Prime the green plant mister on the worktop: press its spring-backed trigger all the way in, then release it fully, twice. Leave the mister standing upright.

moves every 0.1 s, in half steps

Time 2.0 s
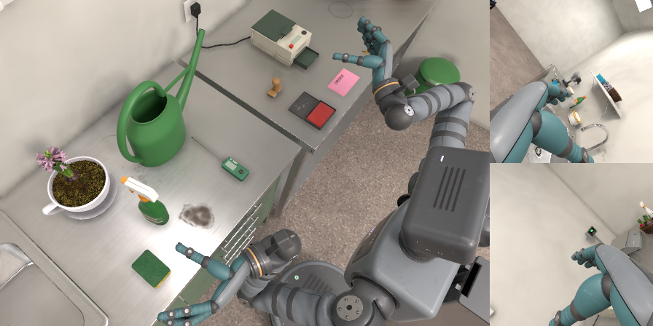C563 R571649410419497558557479579096t515488623i521606624m504606625r487607622l472604602e650677392 L478662270401491514514498599096t515512623i521394624m504394625r487393622l472396602e517730275

R501498497 L501500497r500501500
R490504490499496498500 L500508504499502498500t500496501i500505501m500505500r500505500l500503502e511510508
R470512478496488493500 L499522514498504496500e522520511
R447524465493482490500 L496536522498506492500i500505501m500505500r500505500l500503502
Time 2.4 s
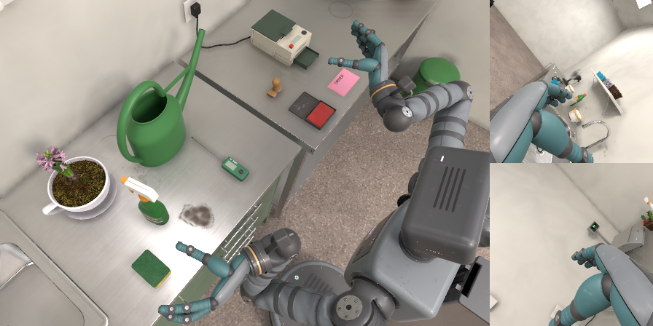C563 R566651407415501553552479583096t515488623i521606624m504606625r487607622l472604602e648677392 L478665273402493516516498599095t515508624i521399625m504398625r488398622l472398604e520732276

R431530456491476487500 L496548530496508488500t500497501m500501500r500504500l500503502
R423534450490472485500 L494554535496508488500t500488502i500506501m500502500
R423536450488472486500 L495554537496508488500t500497500i500502500m500503500
R423536450487474484500 L495554537496510488500t500491501i500504501e530528488
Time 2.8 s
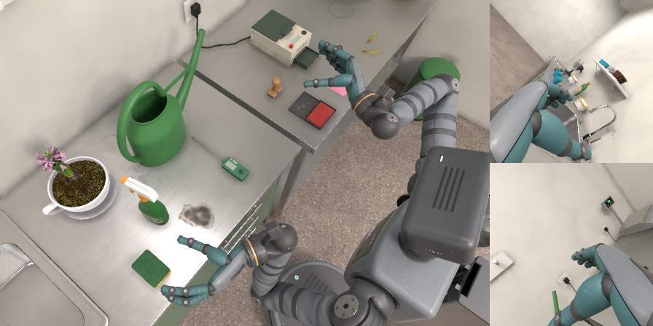C563 R549659397407514535532482593096t515488623i521606624m504606625r487607622l472604602e637673394 L477677281403502522522500598084t515501625i521403626m504401625r488401622l472401605e527739276

R423534450489474483500 L495554537496510488500t500482501i500509501m500507500
R423534450490472485500 L492554536494510489500t500503499i500499499m500501500
R424536452490472485500e452490499 L492554536493510488500i500496499m500499500
R423536450490472485500 L493554538495510487500
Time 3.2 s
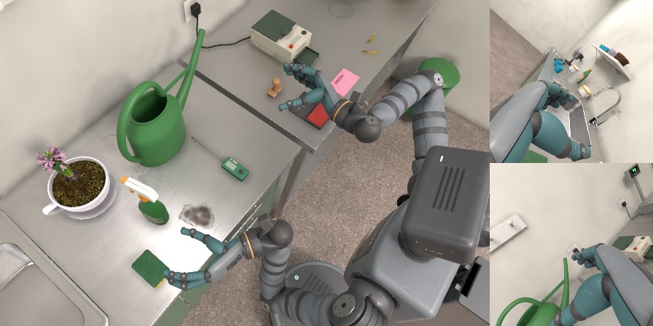C563 R531668386405527514511488599096t515488623i521606624m504606625r487607622l472604602e625670395 L475689290405512529529502596083t515501625i521403626m504403625r488401622l472401605e533745273

R423534450490472485500 L493552538496508488500
R423536453490472485500 L491552539496508488500e520512494
R423536453488472486500 L490554537496510488500e516510491
R423536450487472484500 L490552537496510488500e515510494
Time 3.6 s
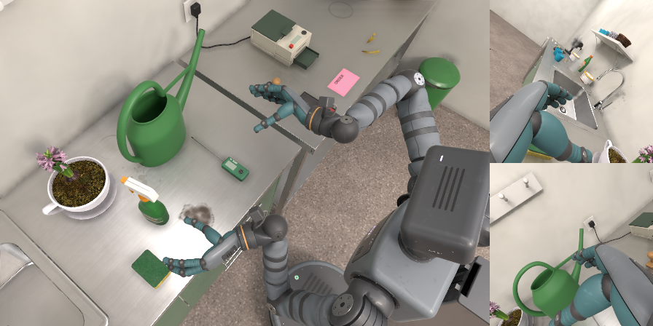C563 R514676375408538490488497599096t515488623i521606624m504606625r487607622l472604602e614670394 L473702299409521535536502593087t515504624i521401626m504402625r488401622l472401605e538748272

R423536450490472485500 L490552537496510488500
R422536451490472485500 L489552538495510487500
R423538453490474485500 L489552538495510487500
R424538452490474485500 L487550539496508488500
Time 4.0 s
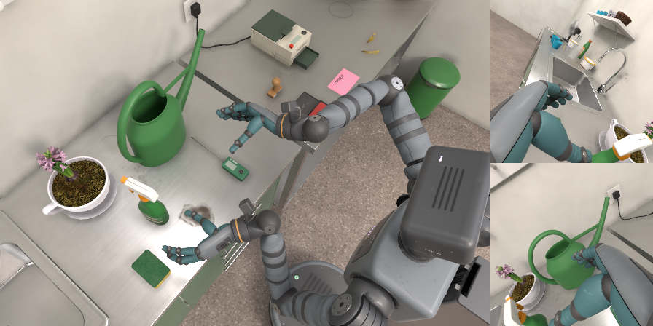C563 R496685363417546469468508595096t515488623i521606624m504606625r487607622l472604602e601672391 L470714308414531540542501591087t515504624i521401626m504402625r488401622l472401605e542750272

R423538450490472485500 L487552539494508489500e494498494
R423538450490472485500 L484552538494510489500e479494486
R423540450490474485500 L481550537496510488500e474490489
R423540450490474485500 L479548536496510488500e471488493
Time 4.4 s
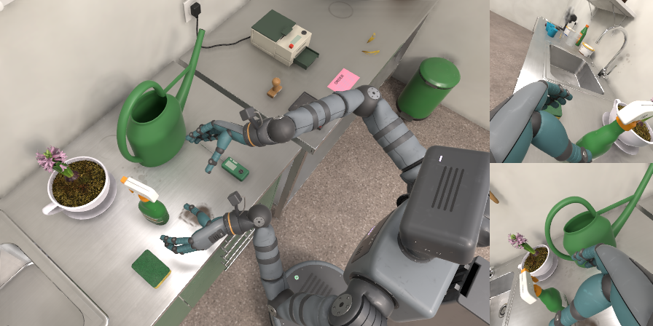C563 R479694352432552448451520585096t515488623i521606624m504606625r487607622l472604602e587675384 L466726318419539544549501587087t515504624i521401626m504402625r488401622l472401605e539749270

R425542449488474486500 L475546538496510488500e469484496
R439536454490476490500 L474538532496508488500e470484500
R457530462493482492500 L478526523496506493500e470482500
R479518477497490495500 L489512513498504496500e478486498
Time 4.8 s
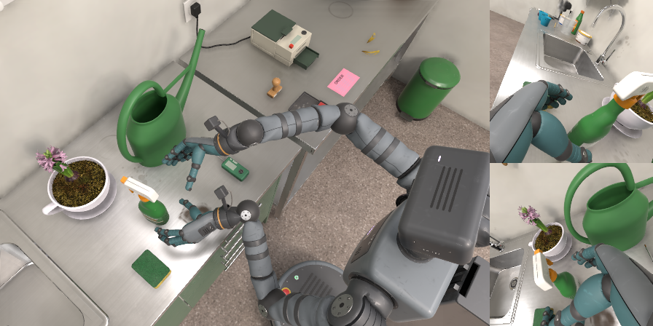C563 R467702342446553435440530574096t515488623i521606624m504606625r487607622l472604602e574680373 L461734324425546547553500585087t515504624i521401626m504402625r488401622l472401605e533746269

R495504491499496498500 L497502504e488492499
hold
R505500502
hold
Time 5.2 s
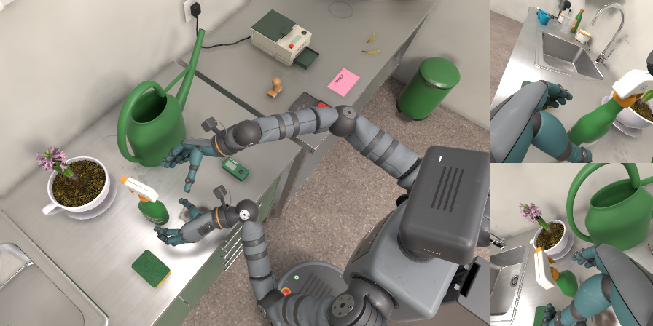C563 R466702341446553434440531574096t515488623i521606624m504606625r487607622l472604602e572680372 L460734324425546547553500585087t515504624i521401626m504402625r488401622l472401605e532745269

hold
R504498500
R507498501 L504498500
hold
hold
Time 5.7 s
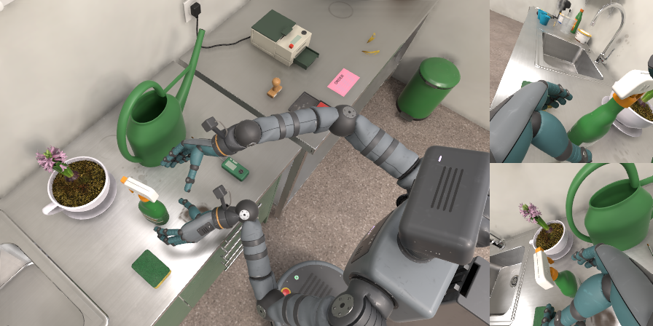C563 R467702342446553434440531574096t515488623i521606624m504606625r487607622l472604602e573680372 L460734324425546547553500585087t515504624i521401626m504402625r488401622l472401605e532745269

hold
L479518511500494500500t500496500i500503500m500503500r500503500l500501500
L453536523500488500500t500490500i500509500m500509500r500509500l501505502
L444540530500486500500t500487500i500511500m500512500r500512500l501507503
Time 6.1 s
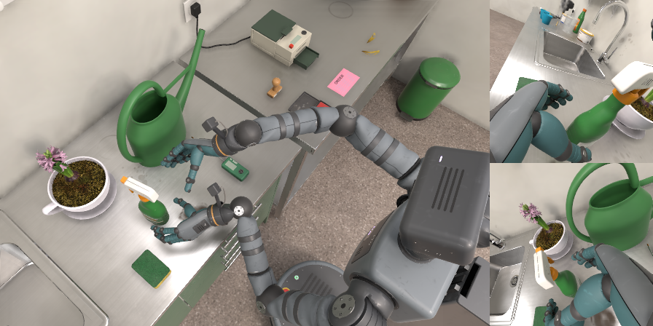C563 R467702342446553434440531574096t515488623i521606624m504606625r487607622l472604602e573680372 L455738327423546544550500587080t515500624i521405626m504405625r488404622l472403606e531743273

L445536529500486500500t500488500i500511500m500512500r500512500l500507503
L457526521500488500500t500488500i500511500m500512500r500512500l500510502
L473516512500492500500t500489500i500511500m500512500r500512500l500513501
L487506505t500494500i500511500m500512500r500512500l500514501
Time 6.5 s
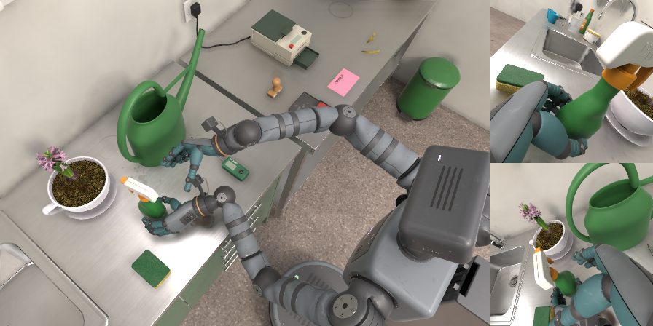C563 R466702342446553434440531574096t515488623i521606624m504606625r487607622l472604602e573680372 L445745332420547537542500591052t515487624i521419626m504420625r488420622l473415609e529738282

L497500499t500502500i500508500m500507500r500507500l500508500
Lt500497500i500499500m500499500r500501500
Lt500488498i500500499m500498499
Lt501480497i500502499m500499499r500501500
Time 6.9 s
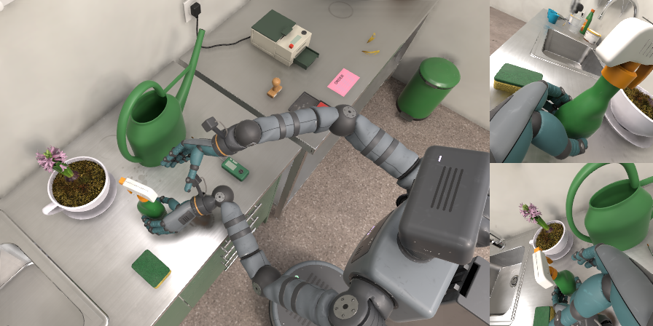C563 R467702342446553434440531574096t515488623i521606624m504606625r487607622l472604602e573680372 L444745332420547537542500591048t516486624i521423626m504423625r488424622l472423609e528738282

Lt500484498i500506499m500503499r500503499
Lt501484498i500511499m500508499l500503500
L507492496500506500500t500485498m500509499l500504500
L512488493500512500500
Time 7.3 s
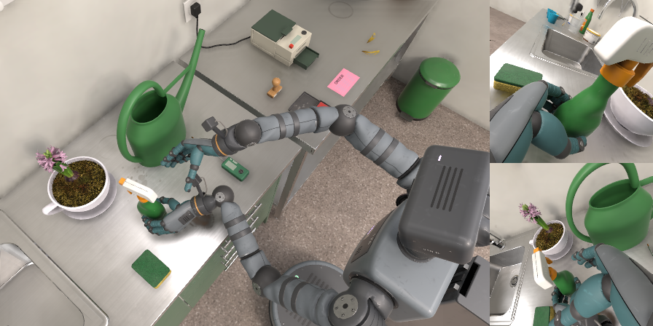C563 R466702342446553434440531574096t515488623i521606624m504606625r487607622l472604602e573680372 L445745332420547538543500590045t515485624i521424625m504424625r487424621l472425609e529738281

L518486491501520502500t501483497m500506498
L521486489501526502500t502482497e499518448
L523490488501528502500i500508498e498516442
R504500498 L526490488501528502500
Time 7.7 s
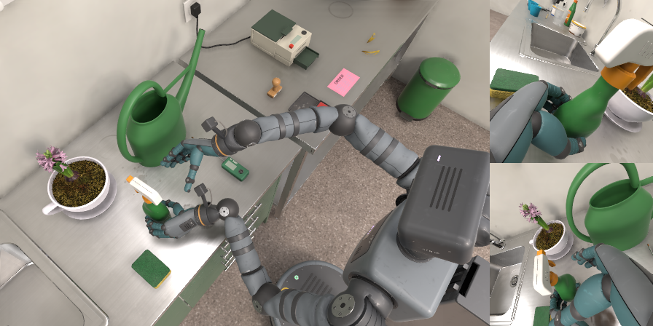C563 R466702342446553434440531574096t515488623i521606624m504606625r487607622l472604602e573680372 L449743330428547552559500581045t514485624i521425625m504424625r487424621l472427609e529743270

R500508496 L524492489500530500500
R496516488 L522494490500530500500
R493522483 L522500490501528502500
R491522482 L522502490501526502500
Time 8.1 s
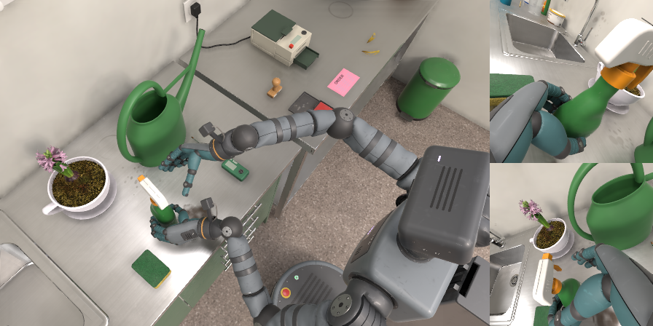C563 R465706339447553434440531574096t515488623i521606624m504606625r487607622l472604602e571682370 L454743328441547566575500566045t514485624i521425625m504424625r487424621l472427609e530745257

R491520482500500500500 L520504491500522500500
R493514483 L515504494500516500500
R497508490 L510502497500508500500
Lt504482497m501506499
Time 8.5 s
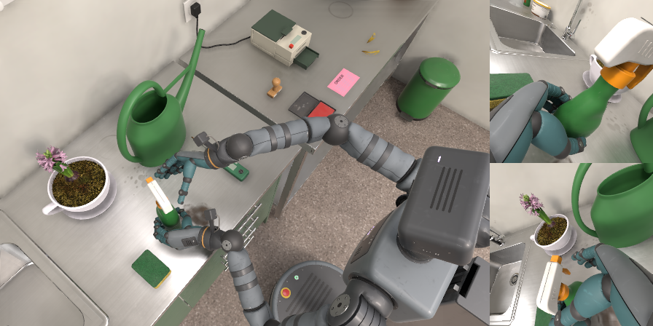C563 R462709336447553434440531573096t515488623i521606624m504606625r487607622l472604602e568684367 L457745327450546573583500556045t515485624i521424625m504424625r487424621l472427609e531745250

hold
hold
R506498499
hold
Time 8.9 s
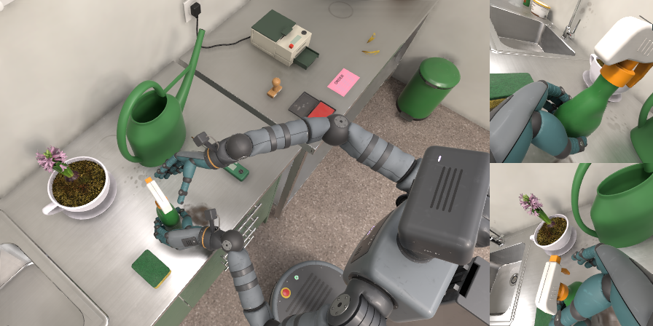C563 R462709336447553434440531574096t515488623i521606624m504606625r487607622l472604602e568684367 L457745327450547573583500556045t516485624i521424625m504424625r487425621l472427609e531745250

R501504493
R491514480500498500500
R485520472
R485520472500498500500
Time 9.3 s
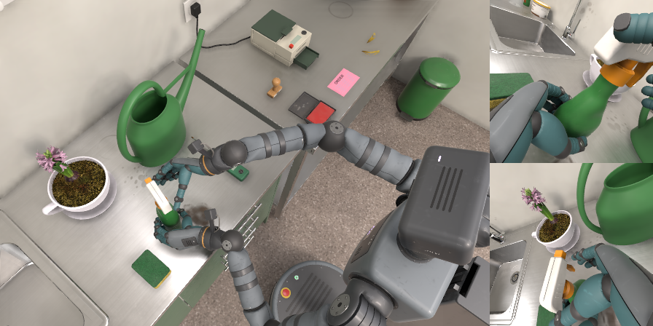C563 R459712332448553433439531573096t515488623i521606624m504606625r487607622l472604602e566685363 L457745327450547573583500556045t516485624i521424625m504424625r487425621l472427609e531745250

R490516478
R495510487 Lt501482497i499509499
R501504493
hold
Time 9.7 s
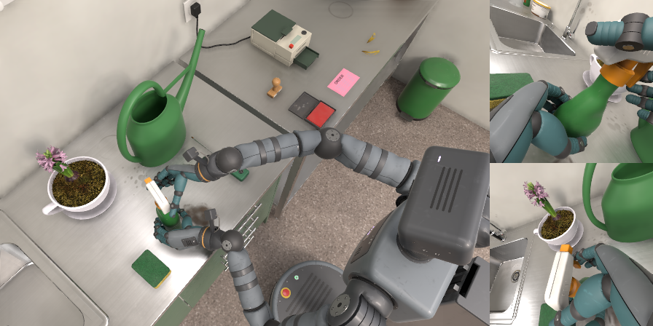C563 R457715329448553433439531573096t515488623i521606624m504606625r487607622l472604602e564687359 L457745327450547573583500556045t516485624i520424625m504424625r487425621l472427609e531745250

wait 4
R507496501
hold
hold
hold
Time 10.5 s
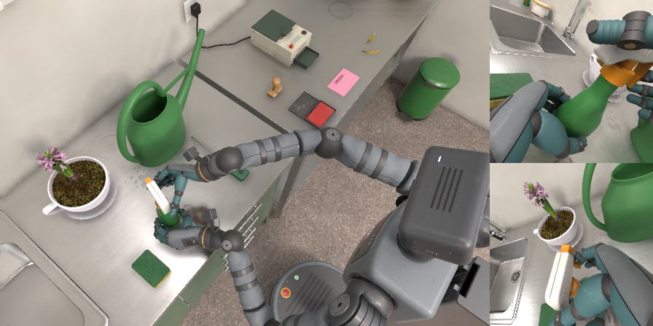C563 R457714329448553433439531573096t515488623i521606624m504606625r487607622l472604602e564686359 L457745327450547573583500556045t516485624i520424625m504424625r487425621l472427609e531745250

R508500498t500505501i500495501m500494500r500495500l500496502
R509500495t500511501i500489501m500489500r500489500l500492504
R509498495t500511501i500488501m500488500r500488500l500492504
R509498495t500513500i500496500m500501500r500488500
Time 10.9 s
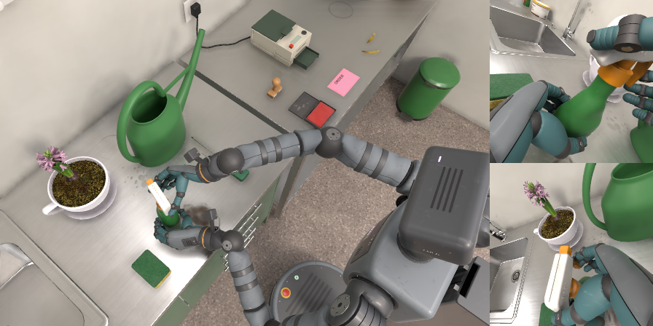C563 R457714328448553433439531573085t515497624i521596625m504598625r488596622l472597606e564686359 L457744327450546573583500556045t516485624i520424625m504424625r487425621l472427609e531745250

R511498494t500507501i500497501m500498500r500496500l501497502 Lt500482497
R511498494t501522502i499488502m500493501
R511498494t501535499i499476502m500485500
R509500495t502540497i499474501m500484500
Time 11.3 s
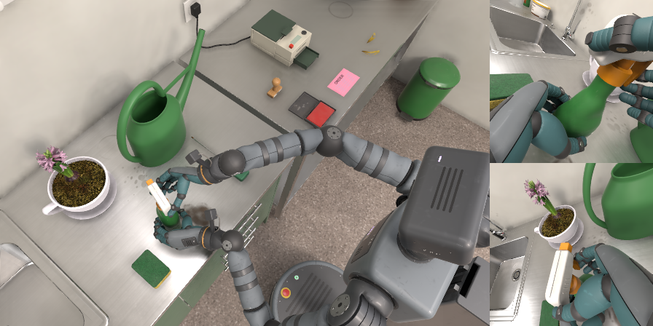C563 R458714327448553433439531572073t517506626i520595626m503594626r488593622l473593608e564686360 L457744327450546573583500556045t515485624i520424625m504424625r487425621l472427609e531745250

R506498499t501538495i500473500m501486499r500499500l499500500
Rt499536493i500473499m501489499r500497500l499498501
Rr500496500 L504500498
Rt498536493
Rt498527496i501480500m501492499r500499500 L504500498500500500500
R502498504t500509500i500493501m500497500r500501500
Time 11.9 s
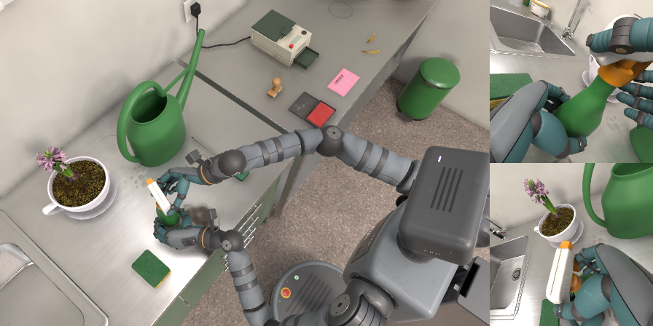C563 R459714327448553433439532572069t517508625i520593626m504592626r488589622l472591609e564686360 L456744327450546573583500556045t516485624i520424625m504424625r487425621l472427609e531745250

R501498506t501500500i500501500m500501500r500502500l500501500
R501496506t500499500i500502500m500502500r500503500l500502499
R500496504t500501501i500501500m500501500r500504500l500503499
R502498504t501502501i500500501m500498500r500504500l500504499
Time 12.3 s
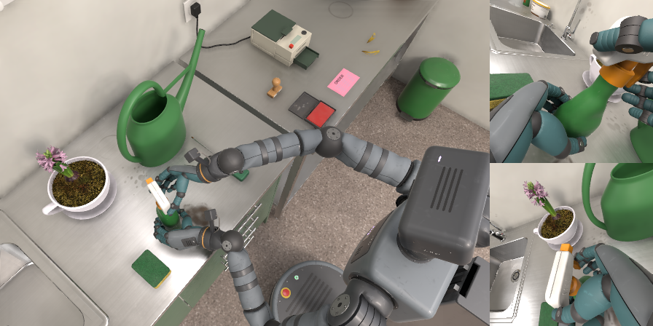C563 R457714329448553433439531573082t516501625i520598625m503599625r487592622l472590609e564686359 L457745327450546573583500556045t515485624i520424625m504424625r487425621l472427609e531745250

R502498504t501498501m500502500r500508500l500508497
Rt500491499i501504500m501505500r500509500l500508496
Rt499489498i501506498m501505500r500509500l500508496
Rt499490497i501507497r500506500l499507496
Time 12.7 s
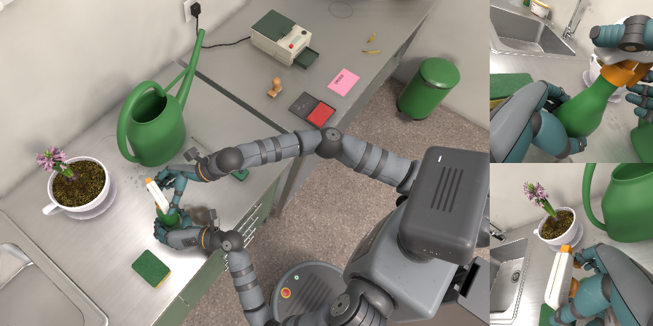C563 R457714329448553433439531573096t516493625i521602625m504604625r487602622l473597606e564686359 L457745327450546573583500556045t515485624i520424625m504424625r487425621l472427609e531745250

Rt499496499i501504499m500501500
Rt499500500i500501500
Ri500498501m500499500
Rt500510501i500488502m500495500r500495500l500494503
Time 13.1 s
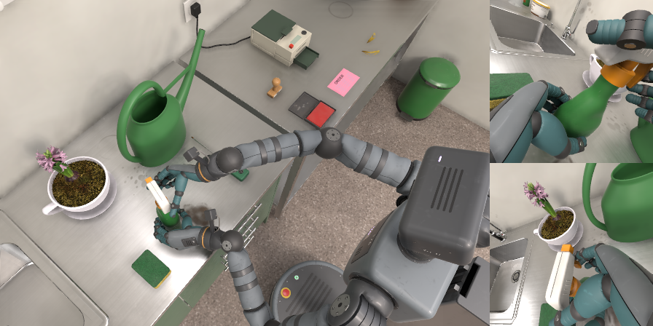C563 R457714329448553433439531573096t515489623i521606624m504605625r487605622l473600605e564686359 L457745327450546573583500556045t515485624i520424625m504424625r487425621l472427609e531745250

R508500498t500511501i500488501m500489500r500489500l500489504
R510498497t500512500i500486500m500488500r500489500l500488504
R509498495t500508500i500502500m500499500r500489500l500490502
R509498495t501515502i499493502m500498501r500498500l500505498
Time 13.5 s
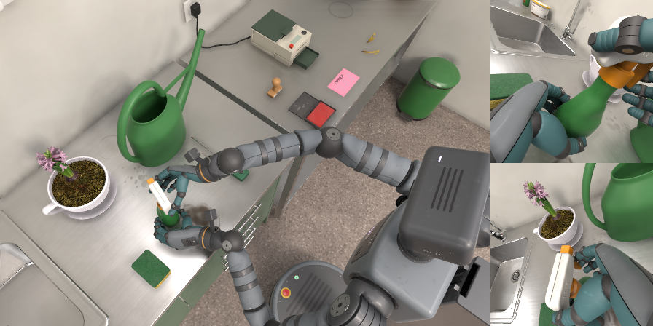C563 R457714329448553433439531573083t515499624i522597625m504598625r487593622l473587609e564686359 L457744327450546573583500556045t515485624i520425625m504424625r487425621l472427609e531745250

R511498494t502530500i499484502m500493500
R511498494t502540497i499472501m500485500
R509498495m500486500
R506498499t500537493i500471499m501487499r500497500l500498501
